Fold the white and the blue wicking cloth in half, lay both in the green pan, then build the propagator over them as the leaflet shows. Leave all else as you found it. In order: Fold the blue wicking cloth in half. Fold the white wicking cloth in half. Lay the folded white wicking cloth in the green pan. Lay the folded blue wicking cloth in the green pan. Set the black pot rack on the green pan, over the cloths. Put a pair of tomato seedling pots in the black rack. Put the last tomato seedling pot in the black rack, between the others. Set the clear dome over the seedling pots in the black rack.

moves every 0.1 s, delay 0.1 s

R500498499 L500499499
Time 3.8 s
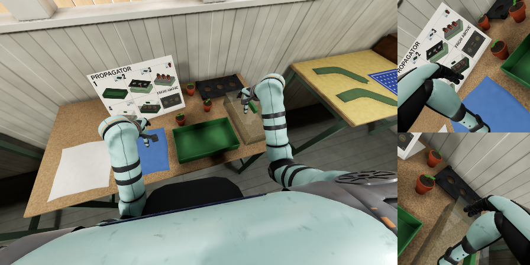C560 R550620360500600500483500599080t513490603i518589604m503590605e572615278 L446619316500600500517500401080t513510603i518411604m503410605e449622237 E491558

E508493
E524479
E538467
E537468
hold
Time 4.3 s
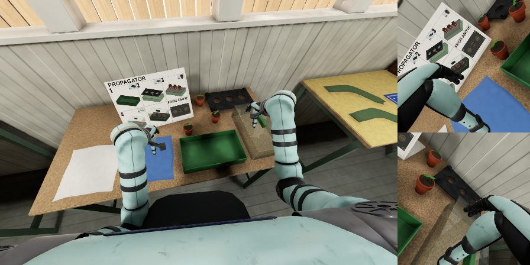C553 R568622349500600500497500600080t513490603i518589604m503590605e578617265 L458621320500600500503500400080t513510603i518411604m503410605e450624242 E499551

hold
hold
hold
hold
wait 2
L499498499e487501503
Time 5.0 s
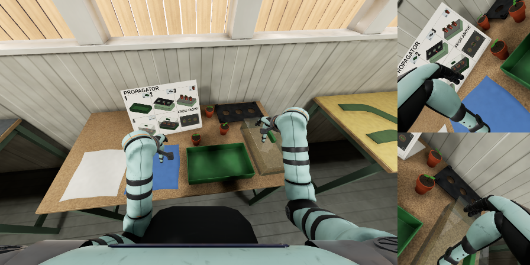C551 R570623347500600500499500600080t513490603i518589604m503590605e578618263 L460621321500600500501500400080t513510603i518411604m503410605e451625243 E500550

Le465502510
Le449501516
R498499499 Le444496519
Le443489522
Le443482524
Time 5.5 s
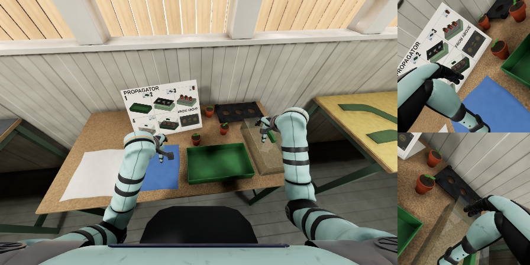C551 R570623347500600500499500600080t513490603i518589604m503590605e579618263 L460621321499600500501500400080t513510603i518411604m503410605e425623251 E500550

Le444475527
Le446468530
Le450461532
Le456455533
L500498499e462449533
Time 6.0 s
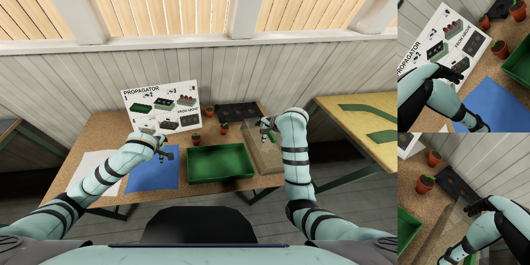C552 R570623347500600500499500600080t513490603i518589604m503590605e579618263 L460621321499600500501500400080t513510603i518411604m503410605e398604268 E500550

R500498499 Le470446532
R500490499 L500490499e481456526
R500479499 L500478499e492472518
R500466499 L501466499e498478516
R500455499 L501455499
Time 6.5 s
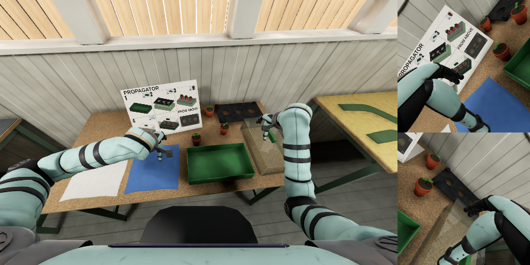C552 R570612347500600500499500600080t513490603i518589604m503590605e578616268 L460611321500600500501500400080t513510603i518411604m503410605e389584280 E500550

R500450499 L500450499
R500449499 L500449499
R500449499e501476533 L500449499
R501449499e529467527 L500450499
R501456498e547463517 L501456498
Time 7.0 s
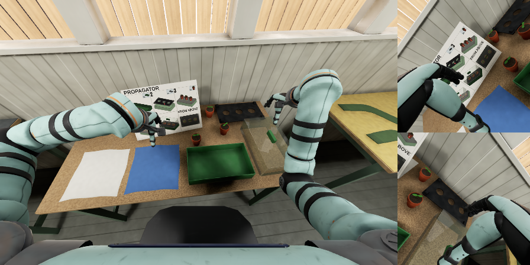C552 R570587347500600500499500600080t513490603i518589604m503590605e581603284 L460586321500600500501500400080t513510603i518411604m503410605e388561290 E500550

R502467497e545465509 L502466498
R501480497e529476504 L501479499
R500491498 L500491499
hold
hold
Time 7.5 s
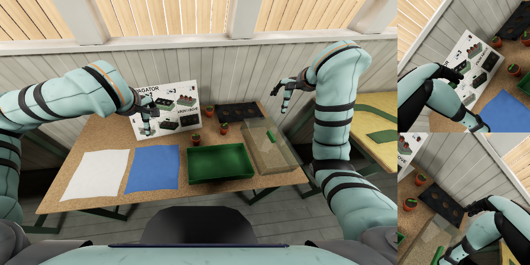C552 R570578347500600500499500600080t513490603i518589604m503590605e594592287 L460576321500600500501500400080t513510603i518411604m503410605e388552292 E500550

hold
hold
hold
R500497498 L500497497
R500497498
hold
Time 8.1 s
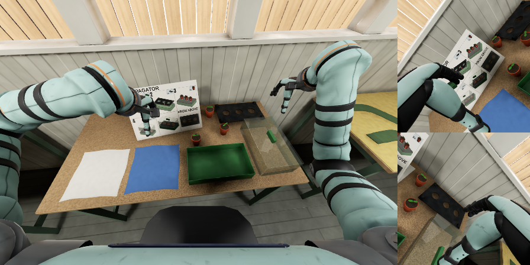C552 R570578347500600500499500600080t513490603i518589604m503590605e594592287 L460576320500600500501500400080t513510603i518411604m503410605e388551292 E500550

L500499499
hold
R500499499 L500499499
R500503499e518494495 L500503499e497493499
R500509499e535488490 L500509499e495487497
R501515498e538488490 L501514499e495491498
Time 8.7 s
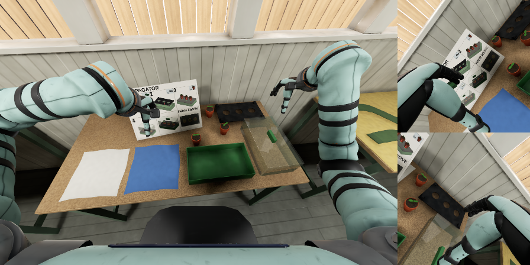C552 R570578347500600500499500600080t513490603i518589604m503590605e602588284 L460577320500600500501500400080t513510603i518411604m503410605e387547291 E500550

R501519499e534492491 L501519500e496498499
R500524500e529495491 L500524500e497505500
R499524500e523497492 L499524500e498508501
R499521499e517500495 L499521499499500500500e499510502
R499518498e513502497 L499518498e499511502
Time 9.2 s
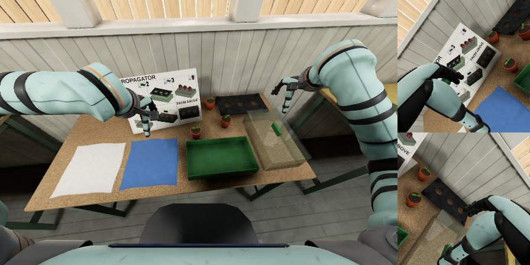C554 R570579343500600500499500600080t513490603i518589604m503590605e616573275 L460577316500600499501499400080t513510603i518411604m503410605e386536287 E500550

R500518498e511503498 L499518498e499512503
R500518499e510504499 L500519499e501526508
R500520499499500500500e509505499 L501522499e504558516
R500518499e508504500 L500521501499500500500e504561515
R499518499e508504499 L498525504498500500500e503548510
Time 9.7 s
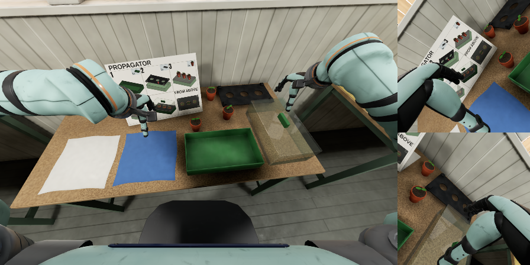C556 R570577337500600499499501600080t513490603i518589604m503590605e622561268 L460577311500600498501498400080t513510603i518411604m503410605e386542286 E500550

R499517499e507504499 L499526503498500500500e501536508
R500516498e506504499 L500526502498500500500e501530507
R500514498e506504499 L500523502498500500500e500525507
R500515498e506502499 L500525503497500500500e500526507
R499515498e505500498 L499526504e500526507
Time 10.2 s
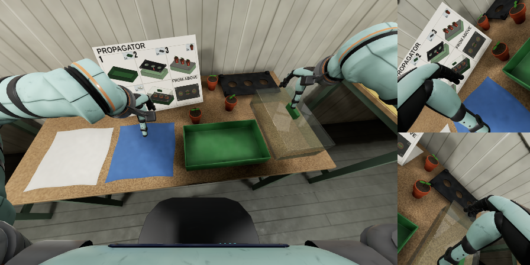C559 R571575331500600499499501600080t513490603i518589604m503590605e626551262 L460579307500600493501493400080t513510603i518411604m503410605e387548285 E500550

R499510499501500500500e504499499 L499519503498500500500e500521508
R499502498e503495498 L499509500e499511505
Re501494498 Le500504502
hold
R500499498
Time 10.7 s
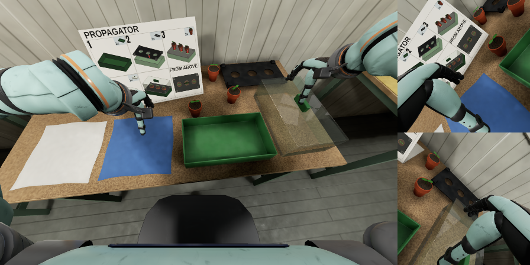C561 R571571327500600500499500600080t513490603i518589604m503590605e628541257 L460578304500600492501492400080t513510603i518411604m503410605e387546283 E500550

L500500499
hold
Lm500501500
Li498500500m500516499
Li497500500m500537488
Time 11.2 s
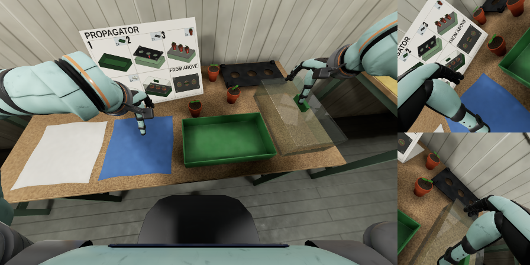C561 R571571327500600500499500600080t513490603i518589604m503590605e627541257 L460578305500600491501491400080t513510603i517411604m503414605e387546283 E500550

Li496500500m501548468
L500499499i497500500m502537463
Li498500500m501517472
hold
Lm500502494
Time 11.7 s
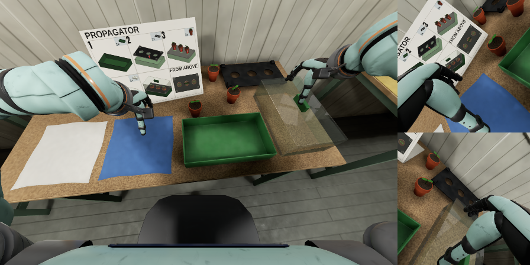C561 R571571327500600500499500600080t513490603i518589604m503590605e627541257 L460578305500600492501492400061t513511603i513411604m505463567e387546283 E500550

Lm500501495
Rm500498500
Ri498500500m500484499
Ri496500500m500463488
Ri496500500m501453468
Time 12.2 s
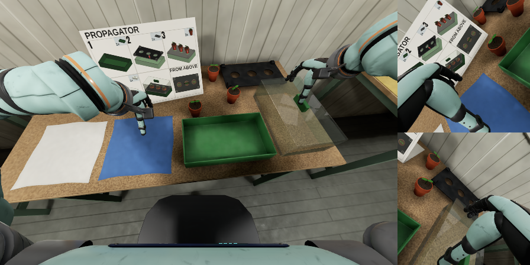C561 R571571327500600500499500600074t513490603i515589604m503564600e627542257 L460578305500600492501492400060t513511603i513411604m505464562e387546283 E500550

Ri497500500m502463463
Rm502483472
Rm501495487
Rm500498494
Rm500500496 Li500501500
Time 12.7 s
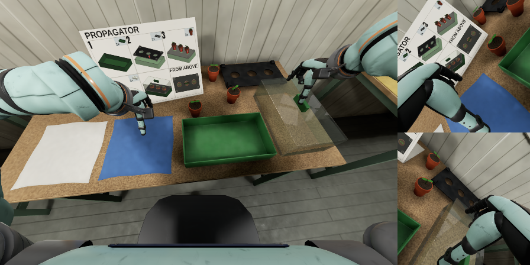C561 R571571327500600500499500600060t513489603i513589604m505536565e627542257 L460578305500600491501491400060t513511603i513411604m505464562e387546283 E500550

R496501497500497500500t500506501i500495501m500500497 L501500500500503500500t500494501i500506501
R490504496500493500500t500511501i500489501 L502502501501507500500t500489501i500511501
R484506494500489500500t500512501i500488501m500500499 L504504501501512499500t500488501i500515501
R479508492500485501500t500513500i500487500 L505507502501516499500t500487500i500514500
R477510491500483500500t500512500i500488500 L505508503501518499500t500488500i500511500e501536493
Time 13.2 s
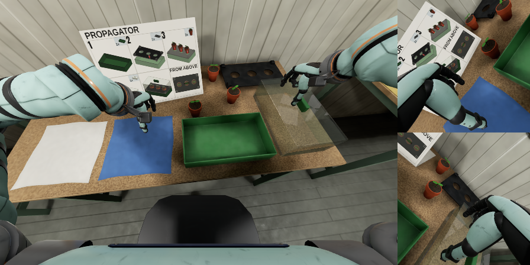C561 R564574325500600500483500599041t513502605i513576605m505537563e627545258 L462580306499600492483492402040t513498605i513427605m505464562e386554282 E500550

R476511491500482500500t500504500i500495500 L506508503501518499500t500495500i500505500e503536493
R476511492500482501500t501516499i501484499m500500498 L506508503501518499500t500494500i500503500e504532493
R477511492500483501500t500504500i500497500m500499500 L506507503501519499500t500496500i500504500e505530493
R477511491500483500500t500513499i500488499m500500499 L506507503501519499500t501485498i501514498m501500498e506528493
R477511491500483500500t499497500i499505500m500500501 L506507502501518500500t500498500i499500500m501500500e507526493
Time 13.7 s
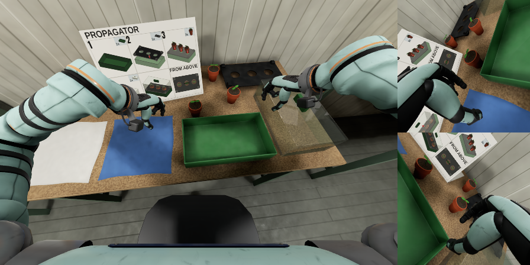C561 R551581320500600500451500587021t513515604i513562605m505536562e625554263 L466585308498600494450494414024t513487604i513437605m505464562e388571278 E500550

R476510491500483500500 L506508502502518500500m500500501
R476510491500483500500 L506508503502518499500i499493501
R477511491500483501500 L506508503501519499500
R477511492500483501500 L506507503501519499500
R477511492500483500500 L506507503501518500500e511516498
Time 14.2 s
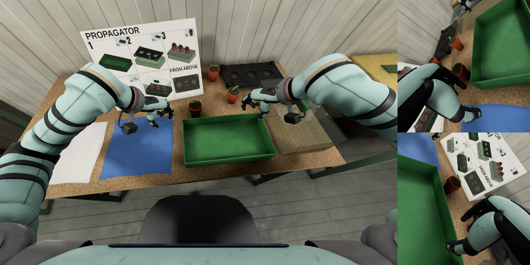C560 R538589316500600500426500567027t512512604i513567605m505537562e619564269 L469591311498600497423496437026t513488605i513433605m505464563e392583275 E500550

R477510491500483500500 L506507503501518500500e512516499
R477510491500483500500 L506507502501518499500
R477510492500483500500e483519512 L506507502501518499500
R480509493500485501500e484517510 L505506502501516499500
R485507494500488501500e488512508 L504504502501512500500
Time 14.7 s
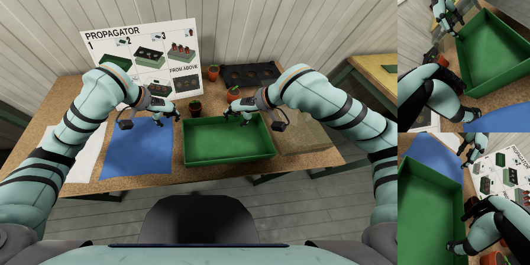C560 R526595312500600500408500540027t512512604i513567605m505537562e611573275 L473595312499600499406498466026t513488605i513433605m505464563e398589275 E500550

R491503496500493500500 L503502501501508500500
R496500498
R499499498
hold
hold
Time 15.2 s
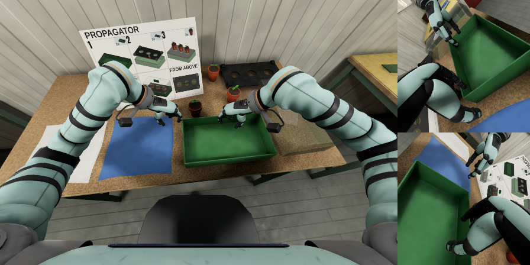C561 R524596311500600500406500534027t512512604i513567605m505537562e609574276 L473596313499600500404499473026t513488605i513433605m505464563e399589275 E500550

hold
hold
R500499500
L499499499
hold
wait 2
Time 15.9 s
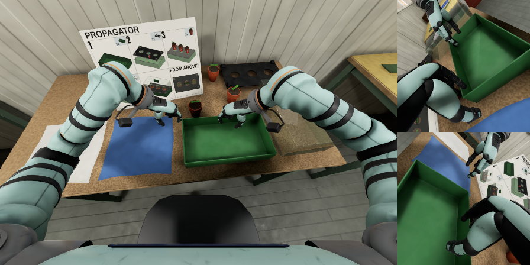C561 R524596311500600500406500534027t512512604i513567605m505537562e609574276 L473596313499600500404498472026t513488605i513433605m505464563e399590275 E500550

B498503501
B492511504
B485522507
B478532511
B472540514
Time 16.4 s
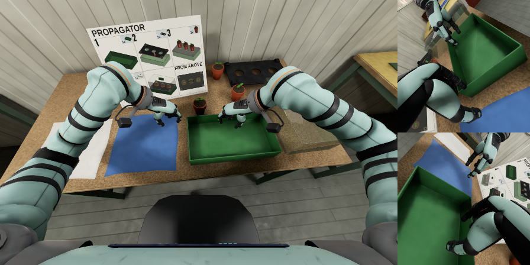C561 R523596311499600499406500534027t512512604i513567605m505537562e607573275 L472596312498600499404498472026t513488605i513433605m505464563e397589274 E500550

B468546515
L500498499 B466549516
B466550517
B467548516
B470543515
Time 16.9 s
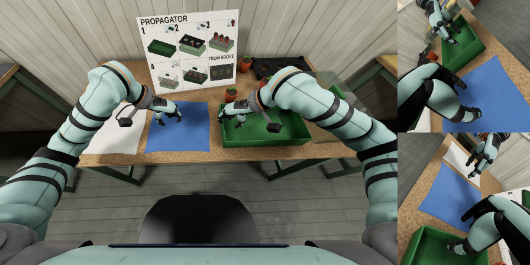C561 R524596311500600500406500534027t512512604i513567605m505537562e610574276 L473596313499600500404499472026t513488605i513433605m505464563e399589275 E500550

B475536513
B481528510
B487518506
B495507502
hold
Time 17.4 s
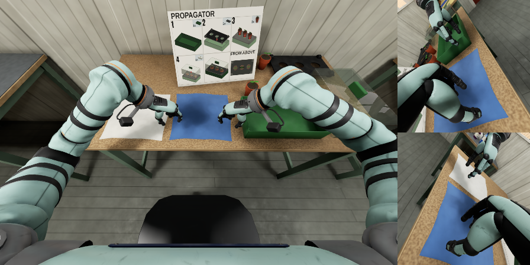C560 R525596312500600500406500534027t512512604i513567605m505537562e611574277 L474596314499600500404499472026t513488605i513433605m505464563e401590277 E500550

hold
hold
hold
hold
hold
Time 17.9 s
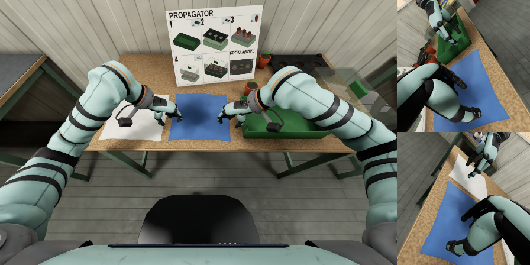C561 R524596311500600500406500534027t512512604i513567605m505537562e610574276 L473596313499600500404499472026t513488605i513433605m505464563e399589275 E500550

hold
hold
R501504499500496500500 L501504499500504500500
R500510499500492500500 L501510499500508499500
R500516500500488500500 L501516499500512499500
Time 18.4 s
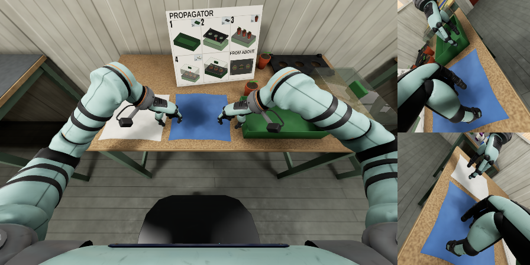C561 R524598311500600500404500529027t512512604i513567605m505537562e609575276 L473598313499600500402499478026t513488605i513433605m505464563e400591274 E500550

R501520500501485500500 L501521499500514499500
R502524501501485500500 L502524500501514500500
R501526501500487500500 L502526500501513500500e512516492
R501527500500492500500 L501527499500509500500e512517490
R500526499500496500500 L500526499500504500500
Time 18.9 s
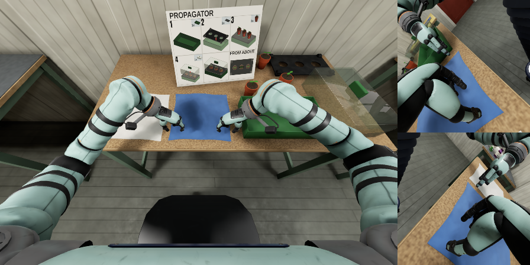C561 R525613312500600500400500505027t512512604i513567605m505537562e606584273 L474613313500600500400500502026t513488605i513433605m505464563e405599270 E500550

R500522498 L500522499
R500518499 L500518499
R500509499 L500510499
R500502499
hold
